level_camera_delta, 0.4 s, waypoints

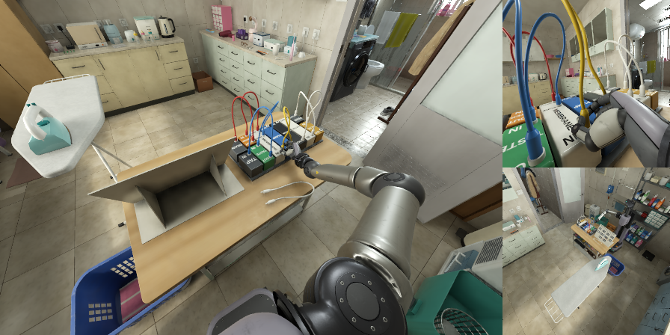R 141 532 603, -75 45 49, 40 -29 87, 0, tips 21 32 88, 15 50 93, 5 38 53, -8 36 47. Base. Head -28 48. Camera 1375, 0 74 67, 100 0 0

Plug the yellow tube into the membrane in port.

R500499499501500500500t499521486i507473479m500500500r500500500 B500500500 E501500
